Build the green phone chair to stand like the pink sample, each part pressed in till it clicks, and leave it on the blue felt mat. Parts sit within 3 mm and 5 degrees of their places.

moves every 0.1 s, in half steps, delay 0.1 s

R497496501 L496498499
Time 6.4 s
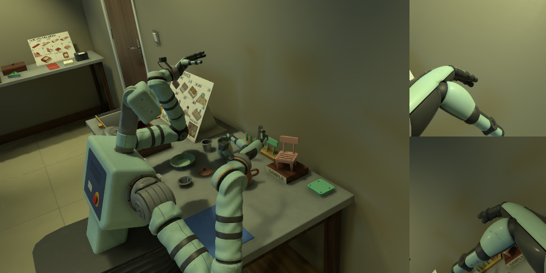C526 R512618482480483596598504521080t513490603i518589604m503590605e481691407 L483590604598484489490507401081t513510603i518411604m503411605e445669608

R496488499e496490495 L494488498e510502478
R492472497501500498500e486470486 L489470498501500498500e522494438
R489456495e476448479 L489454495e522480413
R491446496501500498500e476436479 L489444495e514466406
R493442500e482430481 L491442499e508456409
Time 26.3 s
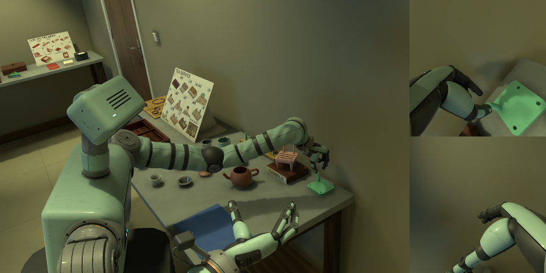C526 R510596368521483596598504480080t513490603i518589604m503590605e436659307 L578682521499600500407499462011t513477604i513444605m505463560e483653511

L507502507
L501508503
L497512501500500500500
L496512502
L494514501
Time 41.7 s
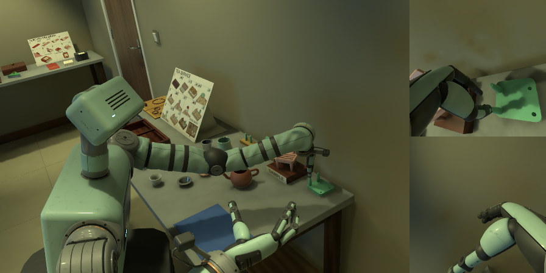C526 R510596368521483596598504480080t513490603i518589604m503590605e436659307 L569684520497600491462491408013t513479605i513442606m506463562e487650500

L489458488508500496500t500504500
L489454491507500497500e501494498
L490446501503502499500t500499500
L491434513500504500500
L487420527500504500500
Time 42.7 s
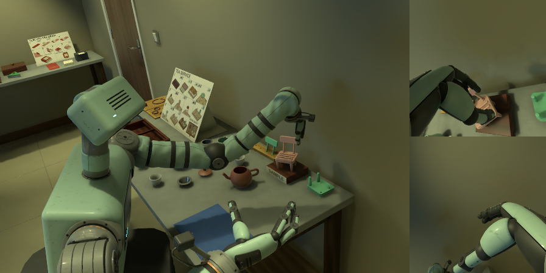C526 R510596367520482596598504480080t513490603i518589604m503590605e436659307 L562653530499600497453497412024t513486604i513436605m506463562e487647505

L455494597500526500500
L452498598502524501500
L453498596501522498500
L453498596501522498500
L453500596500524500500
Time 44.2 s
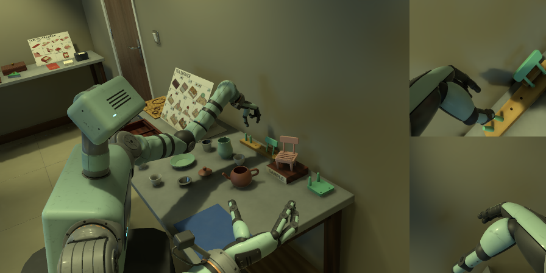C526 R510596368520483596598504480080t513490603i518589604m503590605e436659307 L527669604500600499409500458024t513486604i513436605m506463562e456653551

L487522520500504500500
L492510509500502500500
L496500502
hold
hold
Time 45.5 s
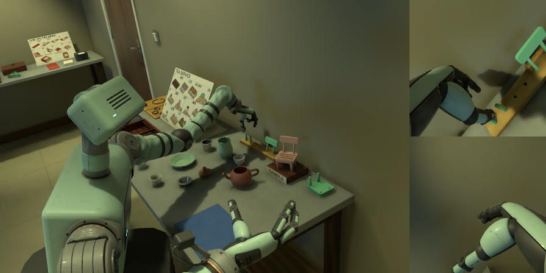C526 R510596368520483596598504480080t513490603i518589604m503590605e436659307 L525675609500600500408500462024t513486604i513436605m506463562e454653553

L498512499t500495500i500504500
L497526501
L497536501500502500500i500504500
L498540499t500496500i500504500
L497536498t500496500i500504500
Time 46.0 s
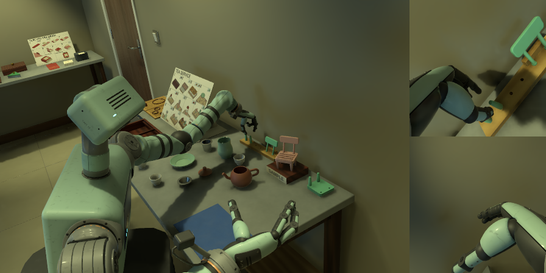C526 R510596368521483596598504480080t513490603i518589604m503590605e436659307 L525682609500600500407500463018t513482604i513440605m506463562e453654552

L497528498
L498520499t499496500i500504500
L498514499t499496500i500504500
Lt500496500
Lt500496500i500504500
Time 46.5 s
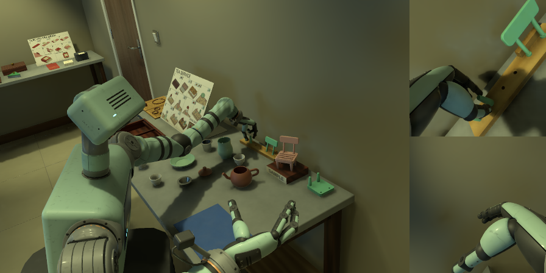C526 R510596368521483596598504480080t513490603i518589604m503590605e436659307 L525689609500600500407500463009t512476604i513445605m506463562e452657551

Lt500496500i500504500
Lt500496500i500504500
Lt500496500i501504500
Lt500496500i500504500
hold
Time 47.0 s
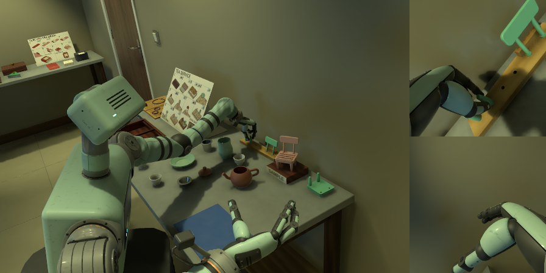C526 R510596368520483596598504480080t513490603i518589604m503590605e436659307 L525689609500600500407500463002t513471605i513450605m506463562e452657551

Lt500497499i500503499
Lt501494498i501505498m500500497
L498488499
L499478494t501492498i501507498
L504462486t500493498m500500497
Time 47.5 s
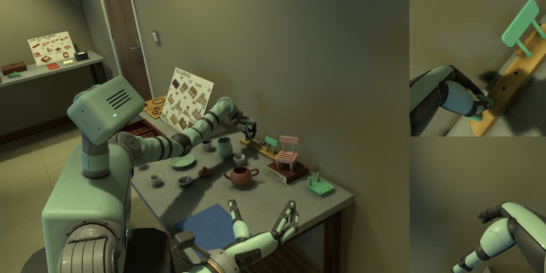C526 R510596368521483596598504480080t513490603i518589604m503590605e436659307 L525688609500600500407500463000t513470604i513451605m506463560e452657551

L510448478
L516434465500502500500t500496499i501505499m500500497
L521422454500504500500
L524416449500504500500
L527412446500504500500m500500501
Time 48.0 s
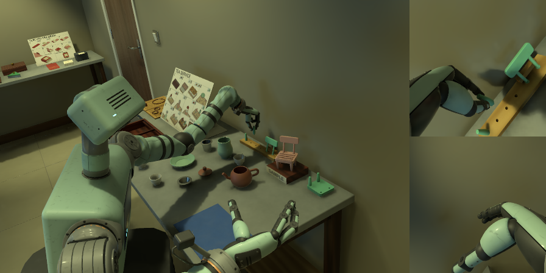C526 R510596368521483596598504480080t513490603i518589604m503590605e436659307 L530672601500600501407501464000t513470605i513451606m506463556e455656550

L529414442499506502500
L531418439t501494498i501506498
L535428430500504500500t501493498m500500499
L540442421498506499500i501507498
L544460416498508499500t501493498
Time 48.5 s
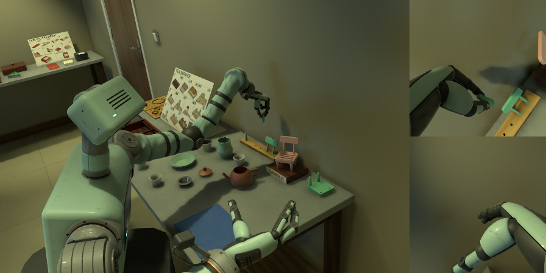C526 R510596368521483596598504480080t513490603i518589604m503590605e436659307 L539651583500600501405500468000t513470605i514451606m506463557e465648545

L545476410500508500500m500500499
L546488408500508500500
L548494407498508499500
L548498407498506499500
L548498407500506500500
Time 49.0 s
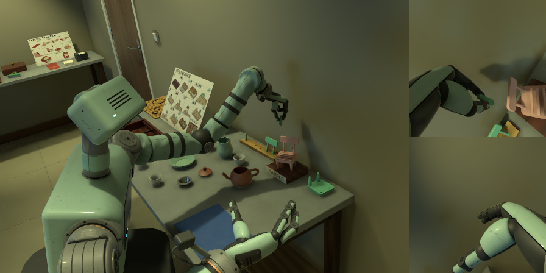C526 R510596368521483596598504480080t513490603i518589604m503590605e436659307 L553646558500600501403500475000t513470605i514451606m506463556e475647534

L546498408500508500500
L546498408498508499500
L546498408498508499500
L546502408498508499500
L546516413498508499500
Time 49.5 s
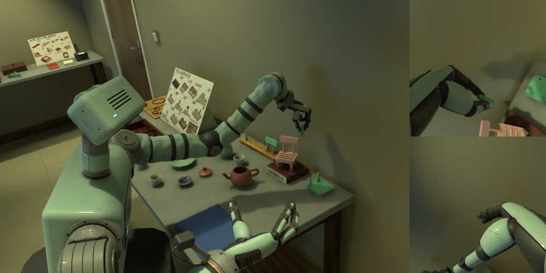C526 R510596368521483596598504480080t513490603i518589604m503590605e436659307 L567647532499600501402500482000t513470605i514451606m506463556e483644521

L541534420500508500500
L532560435
L522578452499502497500
L514578471
L506568487498502499500
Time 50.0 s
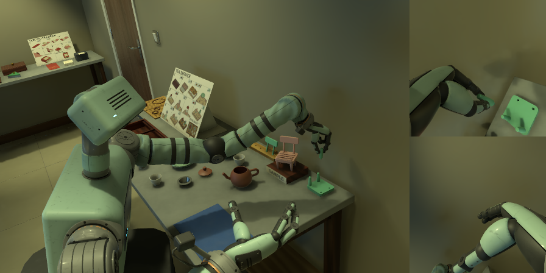C526 R510596368521483596598504480080t513490603i518589604m503590605e436659307 L577662513499600501401499486000t513470605i514451606m506463555e487645511

L500550493t502494499i501506498
L499534494t501495499i500505498
L498516499m500500501
hold
hold
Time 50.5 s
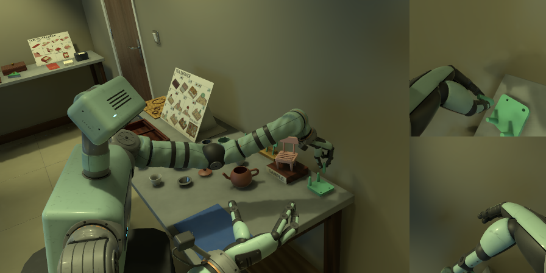C526 R510596368521483596598504480080t513490603i518589604m503590605e436659307 L578673511499600500401500487000t513470605i513451605m506463556e485650510

L497496501
L497498501
L493506496
L488516489501500498500
L484526484499500497500
L482534481
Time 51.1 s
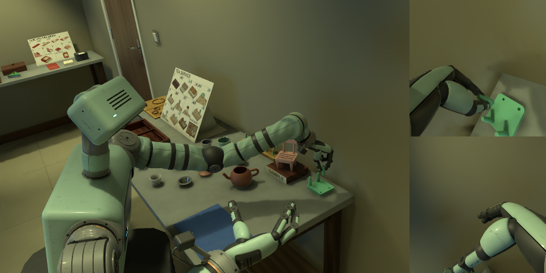C526 R510596368520483596598504480080t513490603i518589604m503590605e436659307 L577676510500600501401500487000t513470605i513451605m506463556e484653510

L483534482501500498500
L487530484
L487522487498500499500
L491514492
L495510497
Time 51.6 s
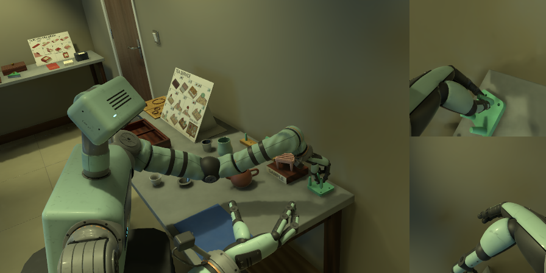C526 R510596368520483596598504480080t513490603i518589604m503590605e436659307 L574685505502600500401502487000t513470605i513451605m506463556e480662509

L496510499500500500500
L496508502
L498506503
L499506502
L497504501
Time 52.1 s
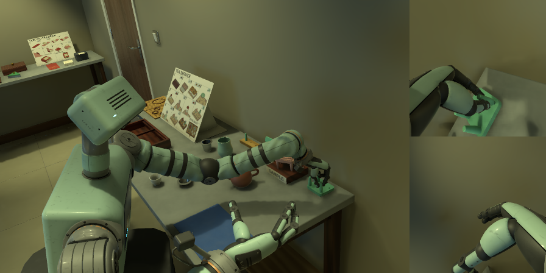C526 R510596368521483596598504480080t513490603i518589604m503590605e436659307 L574688505502600501401502487000t513470605i513451605m506463556e479663509

hold
L497498501
hold
hold
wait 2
L498496503
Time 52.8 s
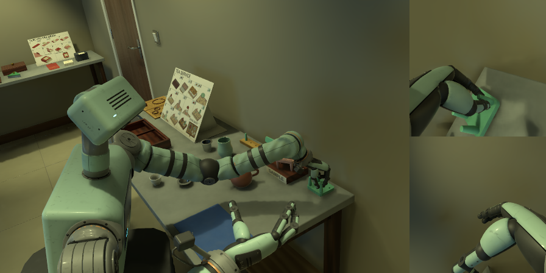C526 R510596368521483596598504480080t513490603i518589604m503590605e436659307 L574689504502600500401502487000t513470605i513451605m506463556e479664509

L497496505
hold
hold
hold
L496500502t500497499i500502499
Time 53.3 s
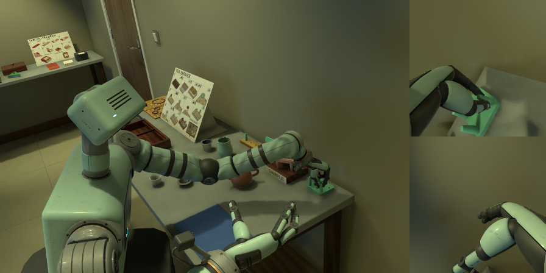C526 R510596368521483596598504480080t513490603i518589604m503590605e436659307 L574688505502600501401502487000t513470605i513451605m506463556e479664509

Lt499500500i500501500
Lt500501500i500499500
Lt500502500i500498500
Lt500503500i500498500
L497496501t500503500i499497500
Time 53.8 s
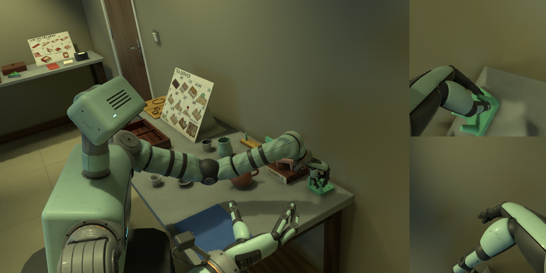C526 R510596368521483596598504480080t513490603i518589604m503590605e436659307 L574689505502600501401502487003t513472605i513450605m506463556e479664509

L497492501t500506500i499495500m500500502
L497486501t500504500m500501503
L498480499499500502500i500497500m500501503
L499474497498500503500m499501503
L503468499498500506500m499500502
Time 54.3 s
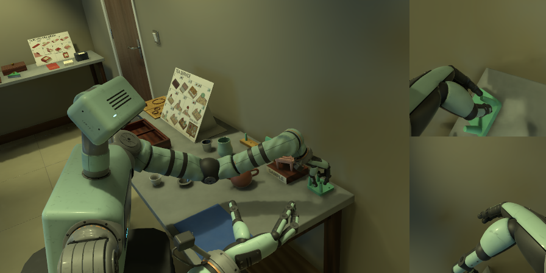C526 R510596368521483596598504480080t513490603i518589604m503590605e436659307 L574686505501600500401501487010t513477605i513445605m506464559e479663509

L509468501500500507500
L518480502499500509500m500499502
L520494506498500513500
L511502505
L499506502
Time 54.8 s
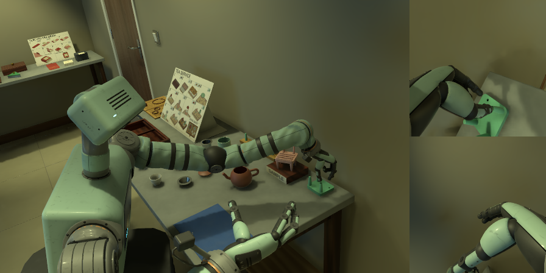C526 R510596368521483596598504480080t513490603i518589604m503590605e436659307 L578682505491600499401491487011t513477605i513444606m505463562e486651506

L494510501
L496512502
L497514501
L497516501
hold
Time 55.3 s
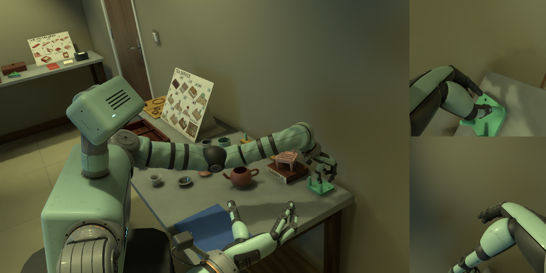C526 R510596367520482596598504480080t513490603i518589604m503590605e436659307 L578684505492600499401492487011t512477605i513444606m505463562e486650506

Lt501500500
hold
L498514503
L498512503t501502500i500497500
L498500503t501509500i500492500
L496486502t501511500i500492500
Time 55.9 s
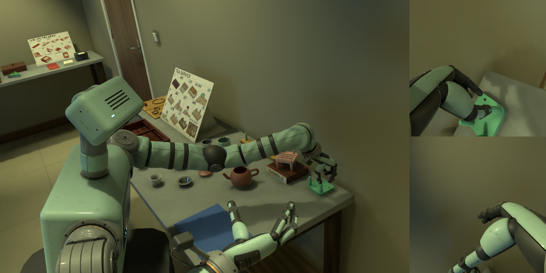C526 R510596367520482596598504480080t513490603i518589604m503590605e436659307 L578685505491600499401491487011t512477604i513444606m505463562e486650505

L492474502501500496500t501512500i500494500
L486464500500500493500t500506500
L481458499500500493500t499500500
L483454501500500493500
L487448508t500497500
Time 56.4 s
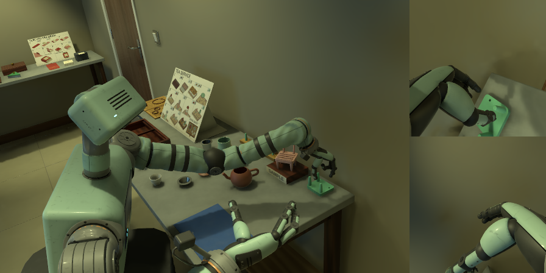C526 R510596368520483596598504480080t513490603i518589604m503590605e436659307 L576678505495600499401495487027t513489604i513436606m505463562e484654507

L488440518500498500500
L482428534t500499500
L472422549500498500500
L464434565500494500500
L460452579500490500500
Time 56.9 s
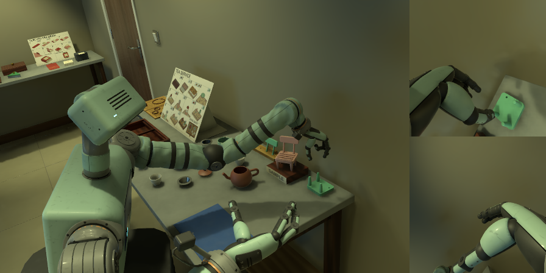C526 R510596368520483596598504480080t513490603i518589604m503590605e436659307 L572661512497600499401497486024t513486604i513436606m505463562e485650510

L456472588500490500500
L455490590502490501500
L454498592502490501500
L452498593500490500500
L454498592500490500500
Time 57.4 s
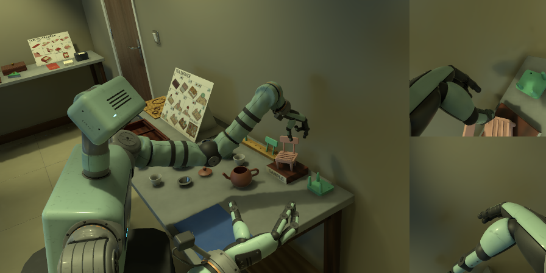C526 R510596368520483596598504480080t513490603i518589604m503590605e436659307 L560654535498600499403498477024t513486604i513436606m505463562e481653520

L454498592500492500500
L454498592501492498500
L454498592503490499500
L454498592502490501500
L455498590500490500500
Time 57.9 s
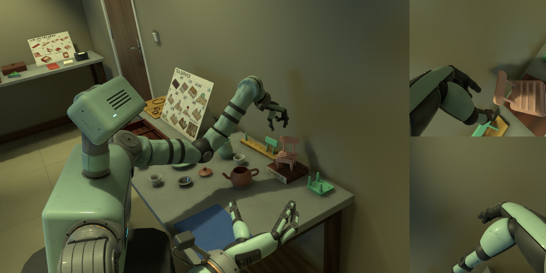C526 R510596368520483596598504480080t513490603i518589604m503590605e436659307 L548654561499600500405499468024t513486604i513436606m505463562e473655532

L453500589500490500500
L453504589501490498500
L456512588501490498500
L455522585503490499500
L456530584503492499500
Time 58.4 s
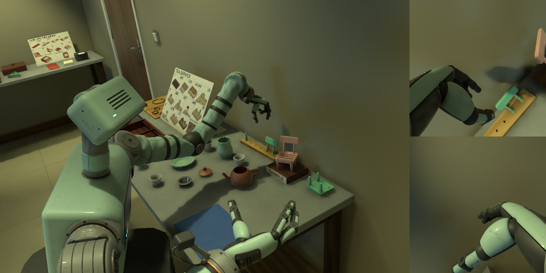C526 R510596368520483596598504480080t513490603i518589604m503590605e436659307 L535656586499600499408499460024t513486604i513436606m505463562e465653544

L457538582500494500500
L461546577500492500500
L462550571501492498500
L466544562501494498500
L473536552503494499500
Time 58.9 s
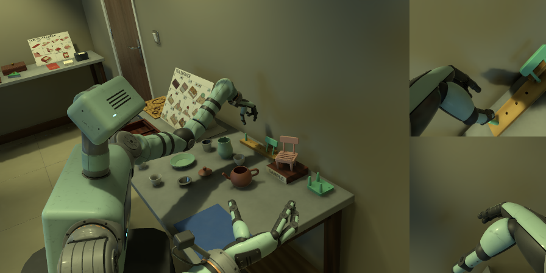C526 R510596368520483596598504480080t513490603i518589604m503590605e436659307 L524668608500600499412499453024t513486604i513436606m505463562e455652552

L481524536
L486516522501498498500
L491508511501498498500
L496500502
hold
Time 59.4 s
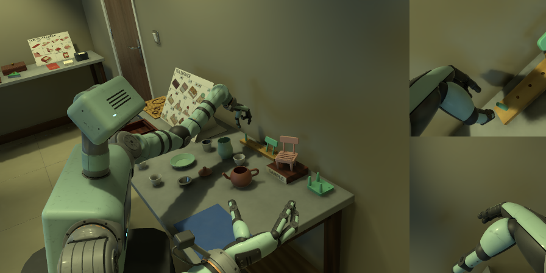C526 R510596368520483596598504480080t513490603i518589604m503590605e436659307 L520675618501600500413500450024t513486604i513436606m505463562e452650555

hold
hold
hold
L499496497
L499496494
hold
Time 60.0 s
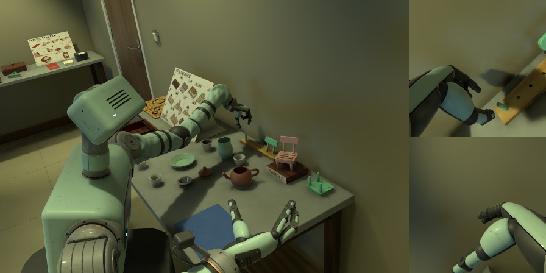C526 R510596368520483596598504480080t513490603i518589604m503590605e436659307 L520675617501600500413500450024t513486604i513436606m505463562e452650555

hold
hold
L498512499t500495500i500505500
L499526497499500502500
L499536497i500506500
L498540499t500496500i500506500
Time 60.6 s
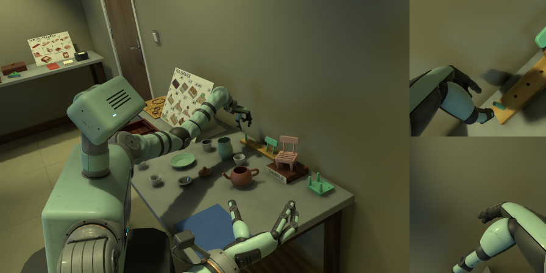C526 R510596368521483596598504480080t513490603i518589604m503590605e436659307 L520679617500600500413500450019t513483604i513439606m505463562e452651554

L498536499t500496500i500506500
L497528498t500496500i500506500
L497520498t500496500i500506500
L498514499t500496500i500506500
Lt500496500i501506500
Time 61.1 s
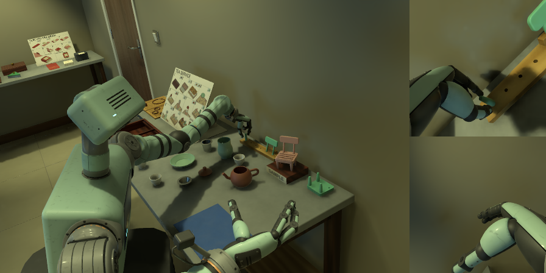C526 R510596368521483596598504480080t513490603i518589604m503590605e436659307 L520688617500600499413499450010t513478604i513447606m505463562e451655553

L497498498t500496500i501507500
Lt500495500i501507500
Lt500495500i501506499
Lt500498499
Lt500493498i501508498m500500498
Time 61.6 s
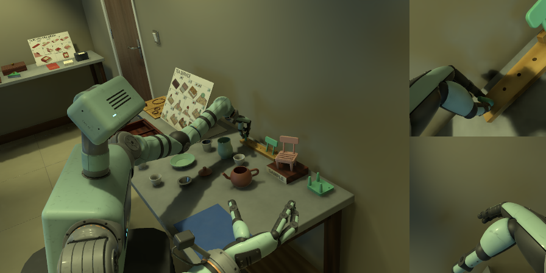C526 R510596368520483596598504480080t513490603i518589604m503590605e436659307 L520689617500600500413500450003t513474605i514454606m505463562e451655553

Lm500500497
Lt501492498
L498496499m500500497
L498488499t501493498m500500497
L499478494
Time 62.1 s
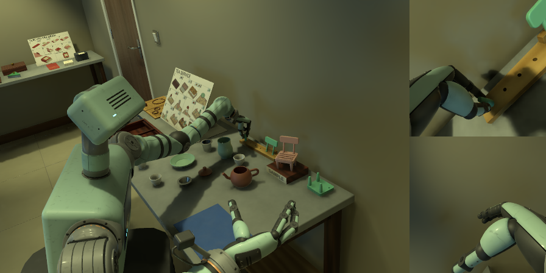C526 R510596368521483596598504480080t513490603i518589604m503590605e436659307 L520689617500600499413499450002t513474605i514455606m505463559e451655553

L504462486
L511448476m500500498
L517434463500502500500
L523424455500504500500
L527418448500506500500
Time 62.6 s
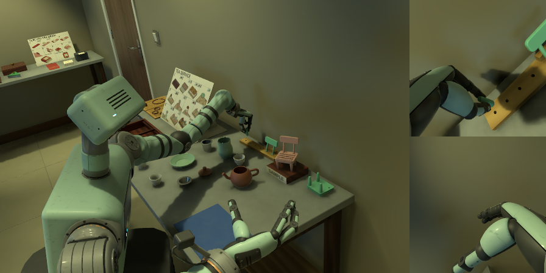C526 R510596368521483596598504480080t513490603i518589604m503590605e436659307 L523678612500600500413500451002t513474605i514455606m505463556e453655552

L530416443
L530416441500504500500
L531418439500504500500
L535428432497504501500
L541440424498506499500
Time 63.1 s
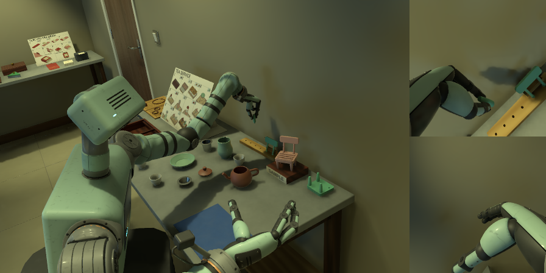C526 R510596368521483596598504480080t513490603i518589604m503590605e436659307 L532656597500600501411500454002t513474604i514455606m505463556e461650548

L545458417500508500500
L546472413500508500500
L547484411500508500500
L548494410498506499500
L551498409498506499500
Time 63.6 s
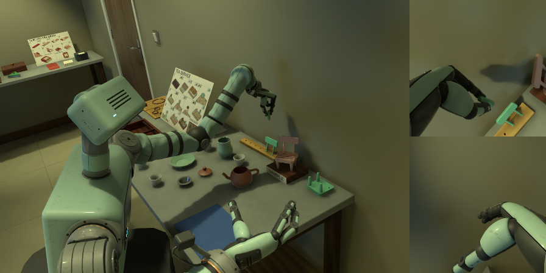C526 R510596368521483596598504480080t513490603i518589604m503590605e436659307 L545647574500600501408500460002t513474604i514455606m505463556e472647538

L550498411500508500500
L548498410500508500500
L548498410498506499500
L548496410498506499500
L548498410498508499500
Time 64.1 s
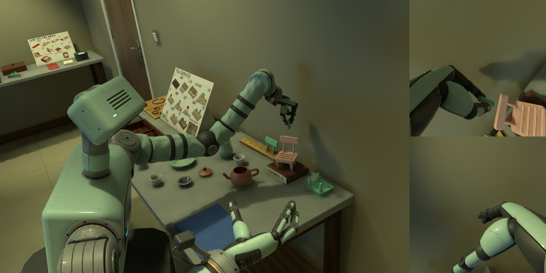C526 R510596368521483596598504480080t513490603i518589604m503590605e436659307 L560647548500600501406500466002t513474604i514455606m505463556e481646526

L548502410500508500500
L546510413500508500500
L543530421499508497500
L538552432
L526576450498502499500t502493498i501506498m500500499
